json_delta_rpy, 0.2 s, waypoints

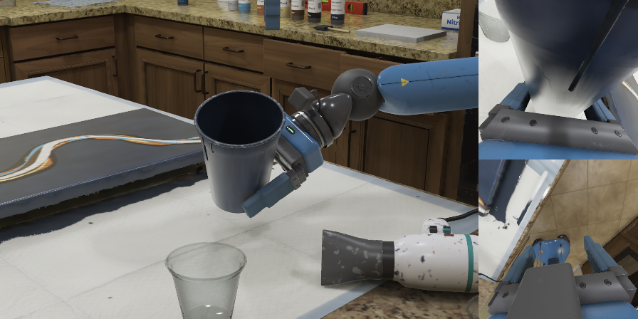R 683 -216 230, 0 0 -100, 0 -100 0, 94. L 750 339 82, 80 35 -49, 54 -77 34, 87. Camera 725 1288 450, 2 -94 -33, -100 -2 -1

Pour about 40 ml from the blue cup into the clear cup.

{"right": {"position": {"x": -0.3, "y": 0.0, "z": 0.3}}, "left": {"position": {"x": 30.6, "y": 49.7, "z": -5.4}, "rotation": {"roll": -15.9, "pitch": -0.5, "yaw": 0.0}, "grip": 0.90}}
